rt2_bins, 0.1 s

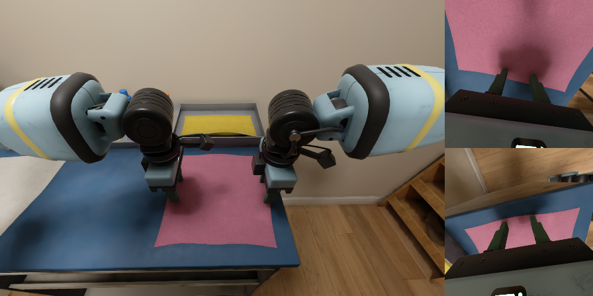R 442 -108 22, 1 0 -100, -100 0 -1, 46. L 445 112 24, 0 -1 -100, -100 -1 0, 46. Base. Head 0 45. Camera 219 0 388, 71 0 -71, 0 -100 0

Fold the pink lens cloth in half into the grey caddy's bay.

0 128 128 127 128 128 128 148 128 128 127 128 128 128 147 128 128 128 128 128
